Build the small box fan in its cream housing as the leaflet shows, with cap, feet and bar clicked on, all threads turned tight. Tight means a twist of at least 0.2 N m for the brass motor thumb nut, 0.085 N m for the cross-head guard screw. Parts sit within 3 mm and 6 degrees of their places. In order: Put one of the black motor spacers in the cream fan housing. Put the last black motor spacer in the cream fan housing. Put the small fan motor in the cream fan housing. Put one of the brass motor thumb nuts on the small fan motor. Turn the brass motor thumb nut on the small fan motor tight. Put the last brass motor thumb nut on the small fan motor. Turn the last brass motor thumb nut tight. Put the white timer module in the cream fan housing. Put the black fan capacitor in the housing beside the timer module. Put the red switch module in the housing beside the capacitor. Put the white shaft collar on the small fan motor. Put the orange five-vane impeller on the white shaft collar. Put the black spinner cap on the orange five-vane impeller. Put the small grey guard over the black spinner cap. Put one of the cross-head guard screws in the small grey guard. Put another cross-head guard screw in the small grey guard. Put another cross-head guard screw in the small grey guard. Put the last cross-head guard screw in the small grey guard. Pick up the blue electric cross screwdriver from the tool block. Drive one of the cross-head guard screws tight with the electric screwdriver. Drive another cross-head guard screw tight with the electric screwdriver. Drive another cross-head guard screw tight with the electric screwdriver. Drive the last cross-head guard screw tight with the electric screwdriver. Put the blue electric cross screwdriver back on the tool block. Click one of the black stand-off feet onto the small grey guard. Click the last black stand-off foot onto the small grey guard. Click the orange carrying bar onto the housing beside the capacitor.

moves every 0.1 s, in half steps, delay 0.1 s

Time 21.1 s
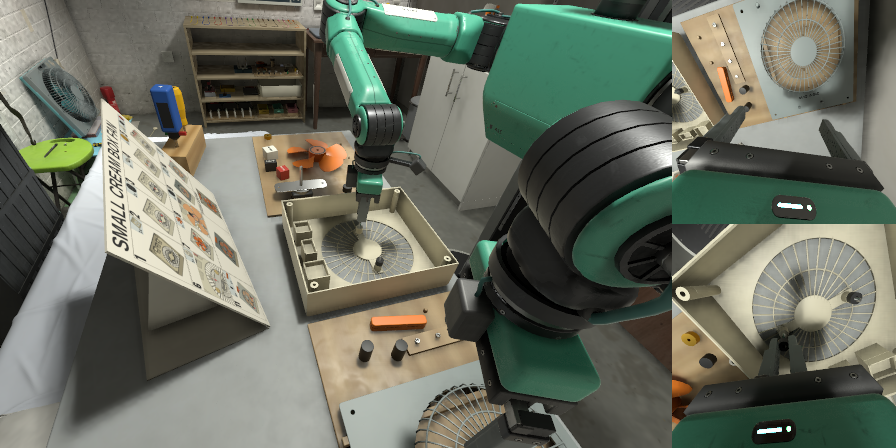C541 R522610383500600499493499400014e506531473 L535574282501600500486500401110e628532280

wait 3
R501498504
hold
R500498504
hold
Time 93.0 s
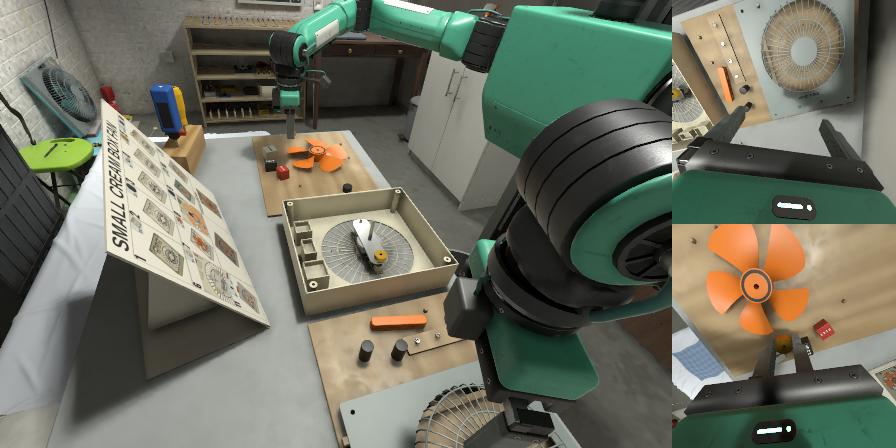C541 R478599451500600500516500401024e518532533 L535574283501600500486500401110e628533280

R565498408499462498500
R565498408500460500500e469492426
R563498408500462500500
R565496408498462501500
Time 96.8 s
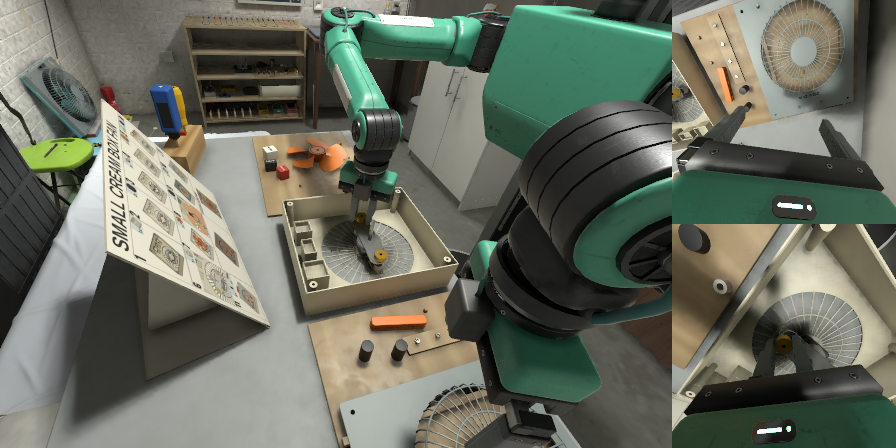C541 R522613383500600499593499462024e506538474 L535574282500600500486500401110e628533280

R501498502
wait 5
R501498502500550500504
R503498501500598500500
R503498501498622501500
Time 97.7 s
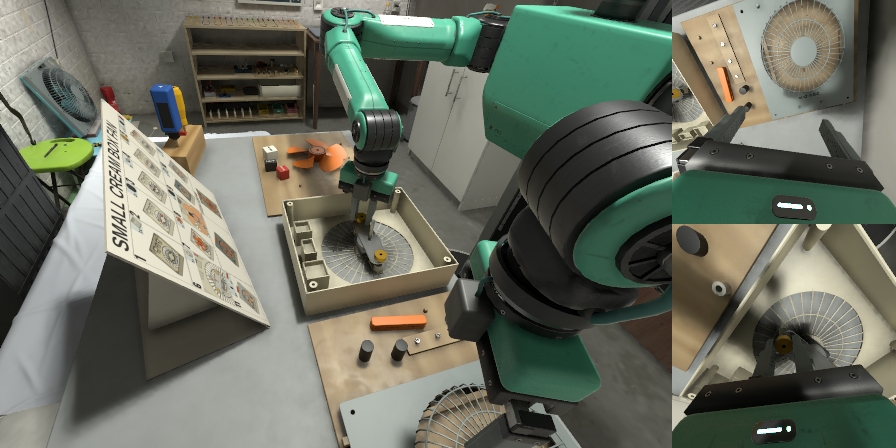C541 R522613383500600499582499442025e506539474 L535574282501600500486500401110e628533280

R503498501498622501500
R503498501500624500500e500500496
R503496501500624500500
R503496501500624500500
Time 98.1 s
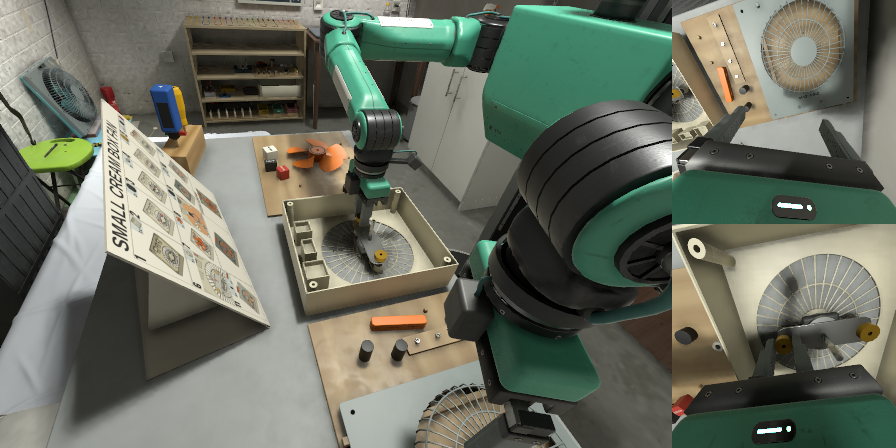C541 R522613383500600499508499400025e506539474 L535574282501600500486500401110e628533280

R503496501500624500500
R501496502498624501500
R501496502498618501500
R501496502500590500500e500498496
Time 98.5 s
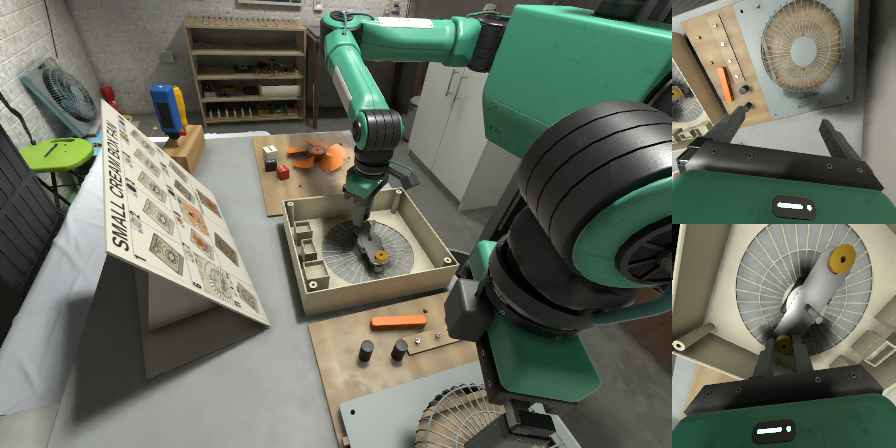C541 R522613383500600499428500431025e506541474 L535574282501600500486500401110e628533280

R501496502500560500500
R500496500498546501500
R501496502498542501500
R501496502500540500500
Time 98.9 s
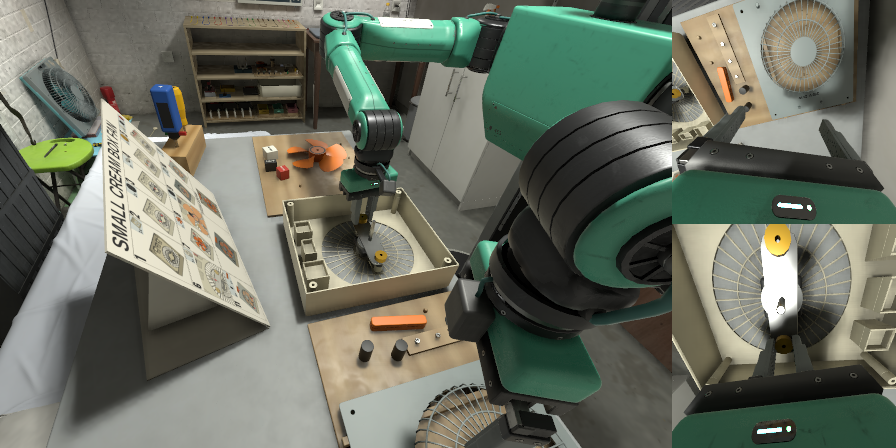C541 R522613383500600499405500469025e506540474 L535574282501600500486500401110e628533280

R501496502500546500500
R501496502500574500500
R501496502500602500500
R501496502500620500500
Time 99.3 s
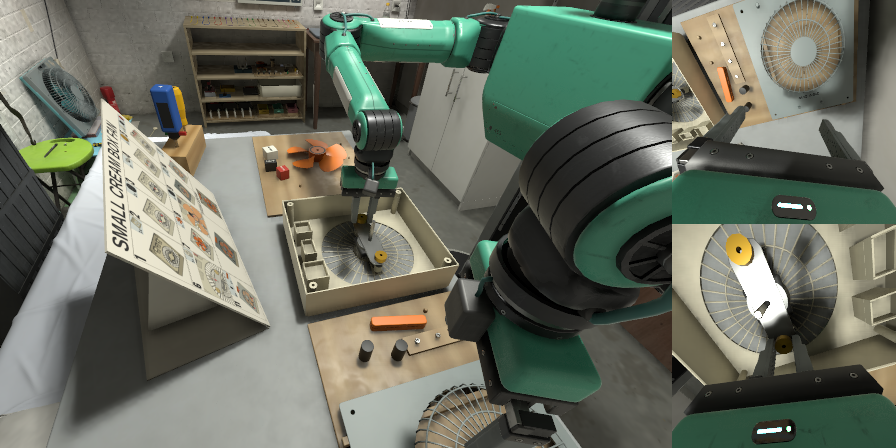C541 R522613383500600499401500512025e506541474 L535574282501600500486500401110e628533280

R501496502500624500500e500502500
R501496502500624500500
R501496502500618500500
R501496502500592500500
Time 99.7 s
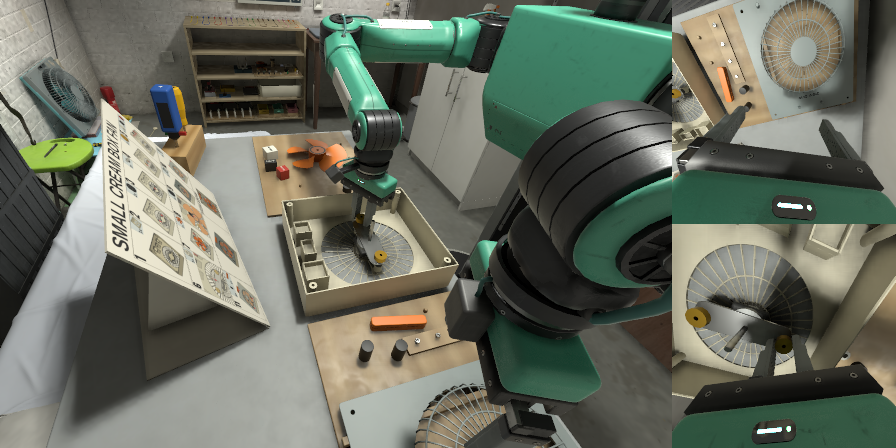C541 R522613383501600499446501584025e506542474 L535574282501600500486500401110e628533280

R501496502500560500500
R501496502500544500500
R501496502500542500500
R501496504500542500500
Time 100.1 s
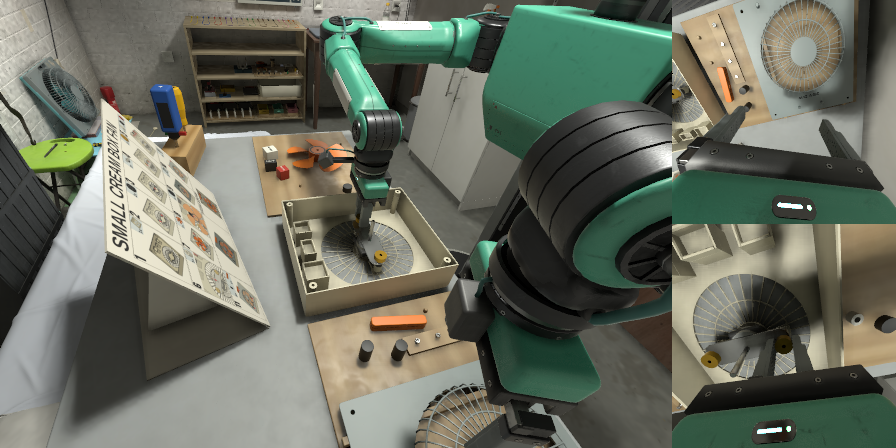C541 R522613383501600499488501599025e506543475 L535574282501600500486500401110e628533280

R501496504500546500500e500496496
R501496504500572500500
R501496504500602500500
R501496504500620500500
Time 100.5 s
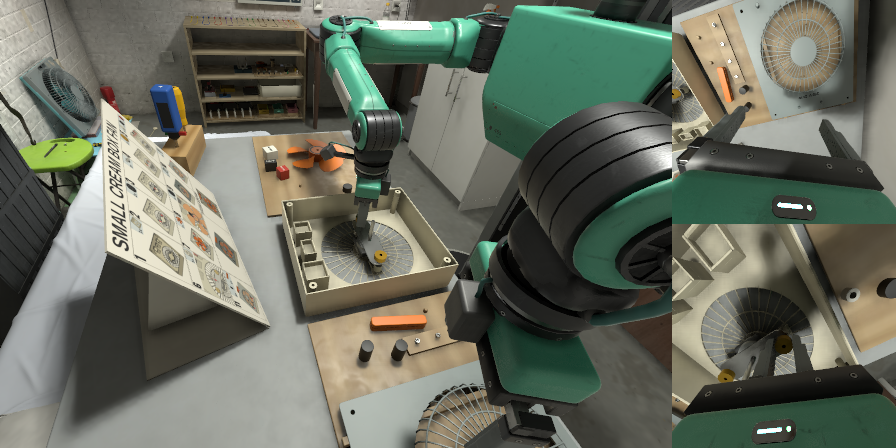C541 R522613383501600499532501595025e506543475 L535574282501600500486500401110e628533280

R501496504500608500510
R501496502500528500500
R501498502500440500500
R501500502500392500500e500494496
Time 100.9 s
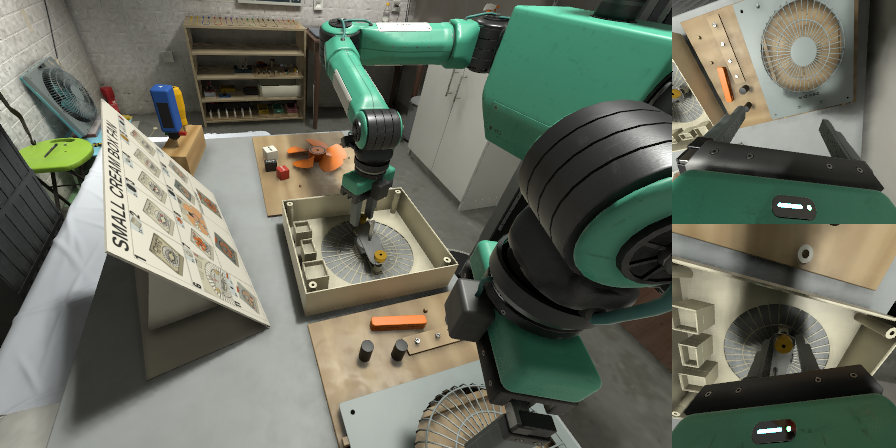C541 R522612383500600499569501572035e506544475 L535574282500600500486500401110e628533280

R501500502501382502500
R501498502501380502500
R501498504500382500500
R501498504500382500500
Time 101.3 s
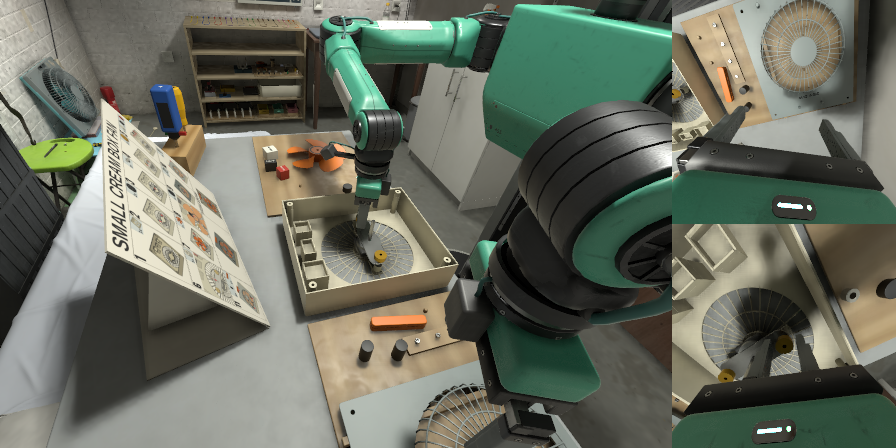C541 R522613383500600499492501600035e506542474 L535574282501600500486500401110e628533280

R501498504500382500500
R501498502500382500500e500494496
R501498502500382500500
R501498502500382500500
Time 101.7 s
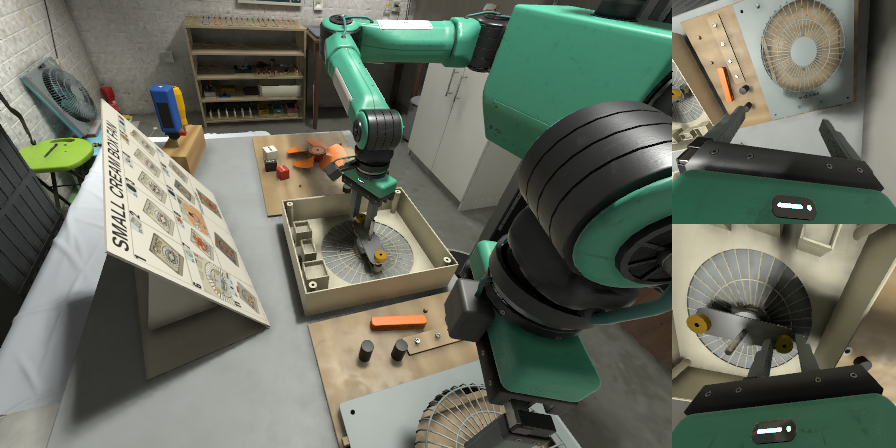C541 R522613383500600499420500560035e506541474 L535574282501600500486500401110e628533280

R501498502500382500500
R501498502500382500500
R501498502500382500500e500496496
R501498504500382500500
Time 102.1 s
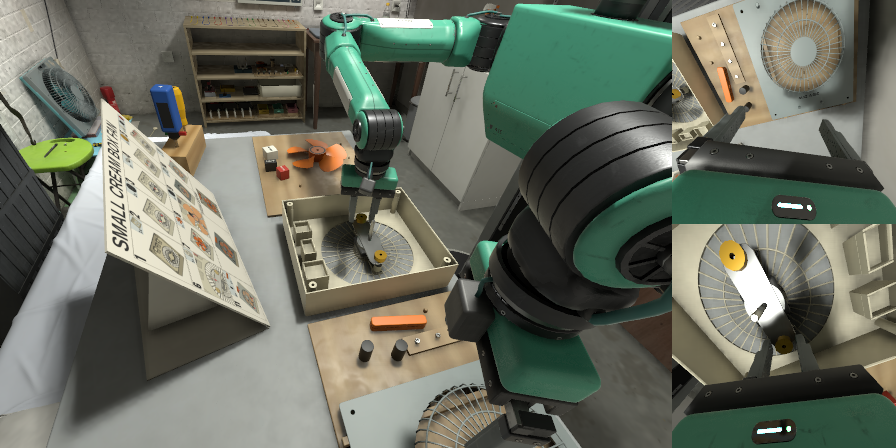C541 R522613383500600499402500480035e506540474 L535574282501600500486500401110e628533280

R501498504500382500500
R501498502500382500500
R501498502500382500500
R501498502500382500500e500494496
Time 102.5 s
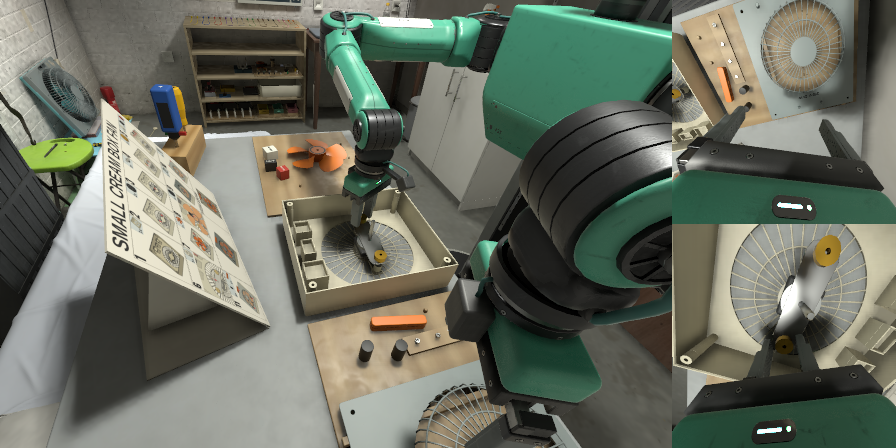C541 R522613383500600499450499414035e506540474 L535574282501600500486500401110e628533280

R501498504500382500500
R501498502500382500500
R501500502500382500500
R501500502500382500500
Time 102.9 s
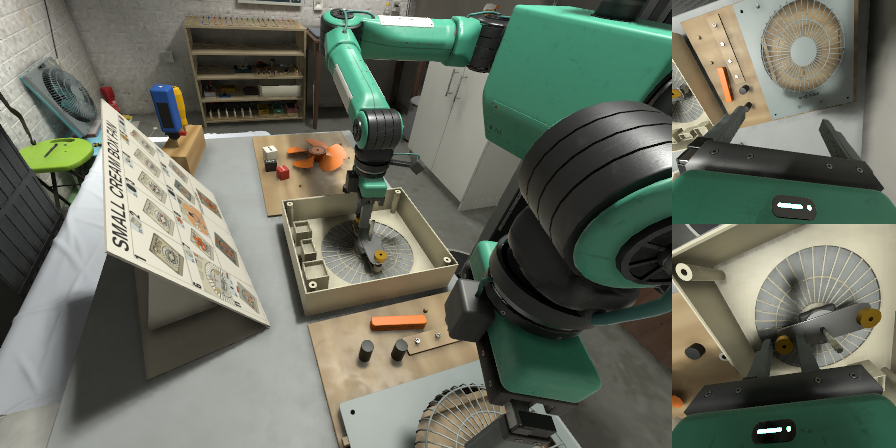C541 R522612383500600499531499405035e506539474 L535574282501600500486500401110e628533280

R501498502500382500500
R501498502500382500500
R501498502500390500500e500494494
R501498504500430500500
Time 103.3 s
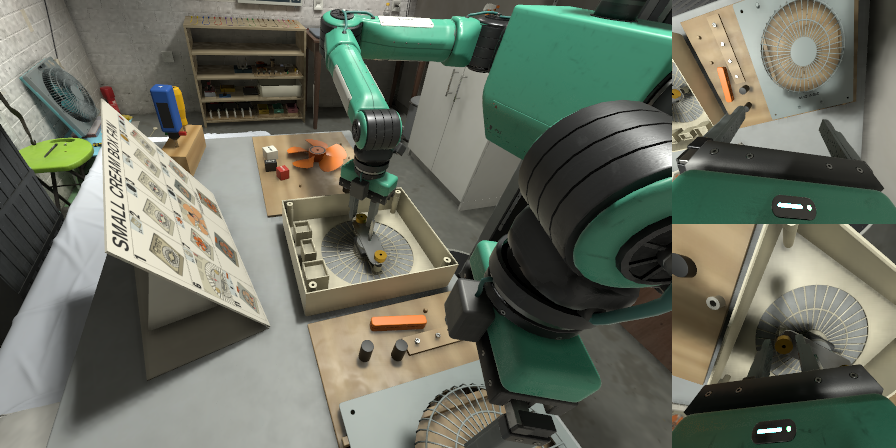C541 R522613383500600499592499460035e506539474 L535574282501600500486500401110e628533280

R501498502501472502500
R501498504
R501498502500500500500
hold
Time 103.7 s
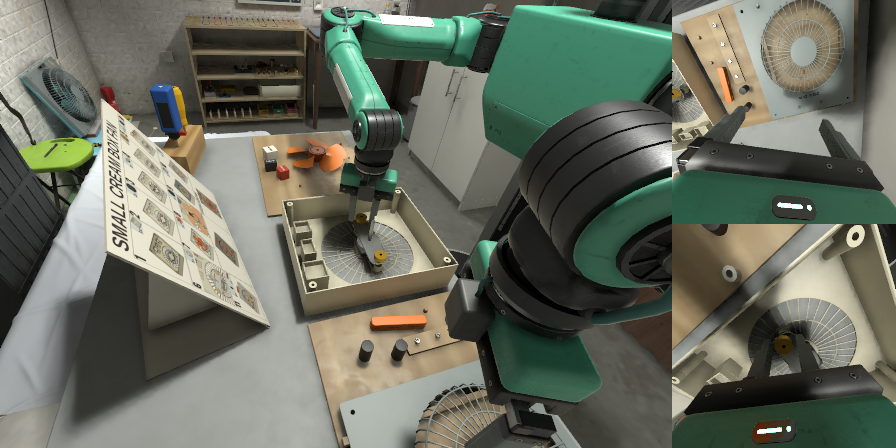C541 R522613383500600499598500481035e506538474 L535574282501600500486500401110e628533280

hold
R501498502500548500485
R501498502500594500500
R501498502500616500500
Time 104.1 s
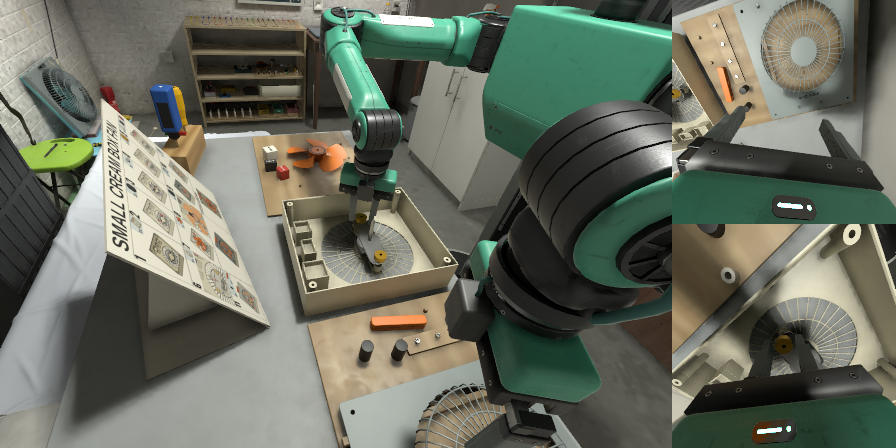C541 R522613383500600499592500460023e506538474 L535574282501600500486500401110e628533280

R501498502498618501500
R503498501498618501496e500504500
R503498501500618500500
R503498501500618500500
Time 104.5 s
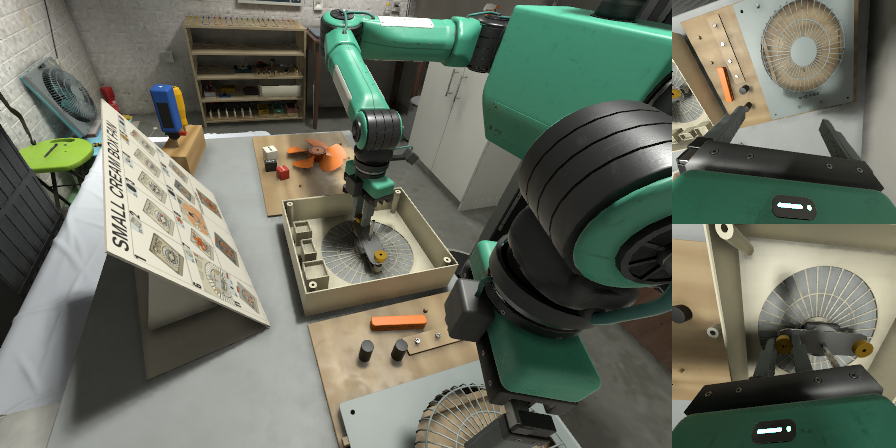C541 R522613383500600499531499405023e506539474 L535574282501600500486500401110e628533280

R503498501500618500500e500502496
R503498501500618500500
R503498501498618501500
R501498502498618501500
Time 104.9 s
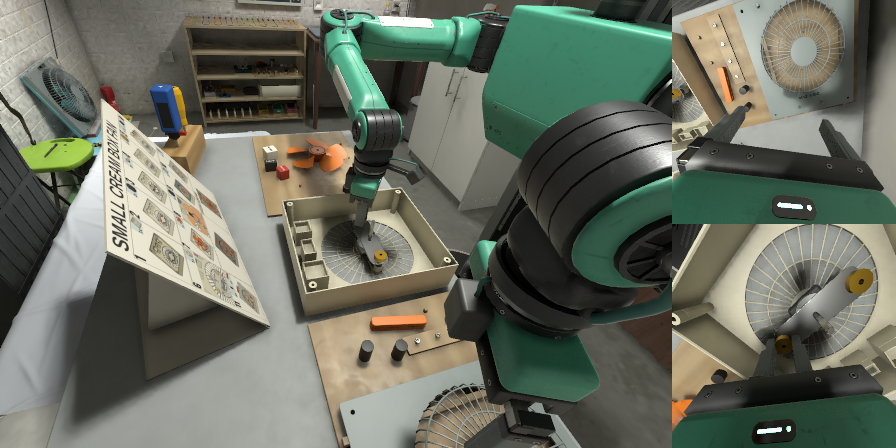C541 R522613383500600500450500414023e506540474 L535574282501600500486500401110e628533280

R501498502500614500500
R501498502500588500500
R500498500498558501500e500498500
R500498500498542501500
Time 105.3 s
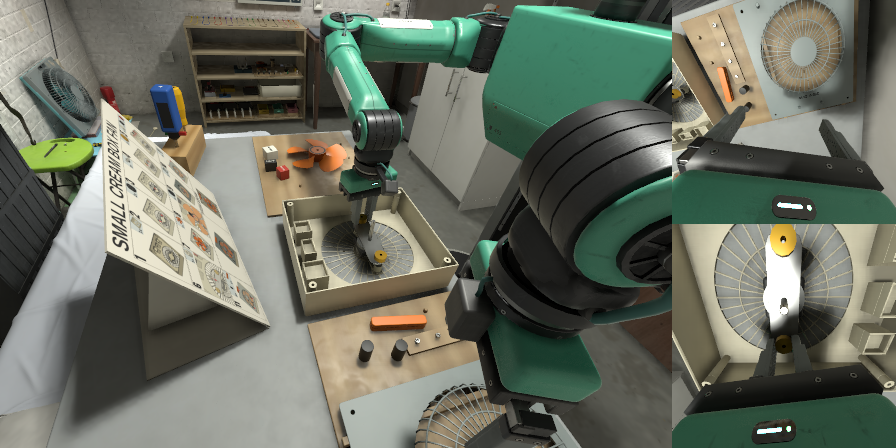C541 R522613383500600500406500467023e506540474 L535574282501600500486500401110e628533280

R500498500498540501500
R501498502500540500500
R501498502500544500500
R501498502500570500500
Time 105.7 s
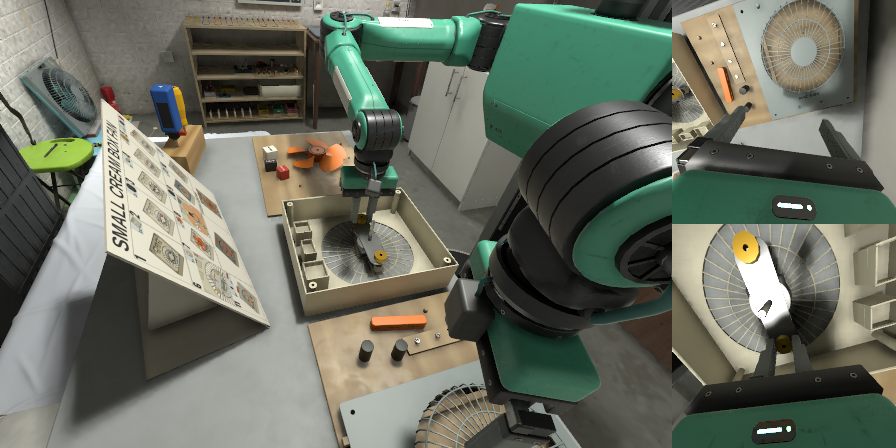C541 R522613383500600499400500495023e506540474 L535574282501600500486500401110e628533280

R501498502498598501500
R501498502498614501500e500504500
R501498502500618500500
R501498502500618500500
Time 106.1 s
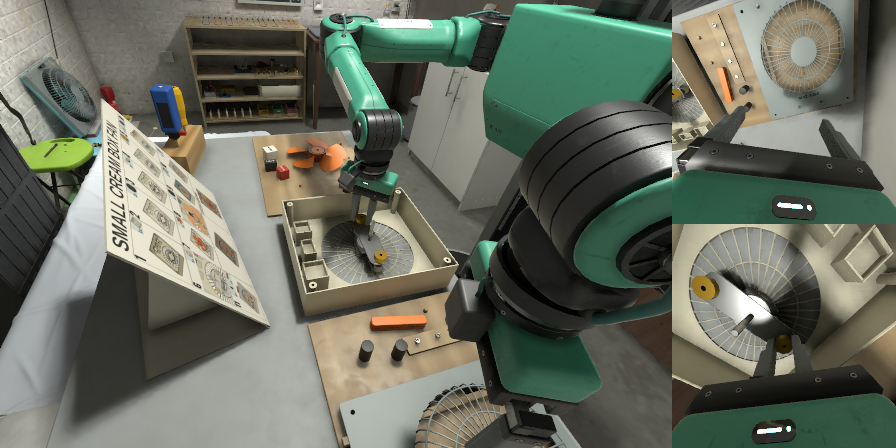C541 R522613383500600499420501560023e506541474 L536574282501600500486500401110e628533280

R501498502500618500500
R501498502500618500500e500502500
R501498502500618500500
R501498502500618500500
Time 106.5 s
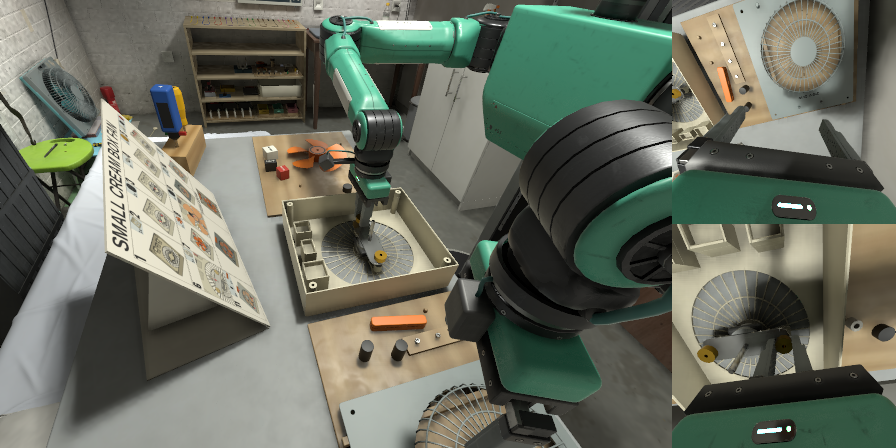C541 R522613383500600499492501600023e506542474 L535574282501600500486500401110e628533280

R501498502500620500500
R501498502500618500500
R501498502500602500512e500504500
R501498502500524500500
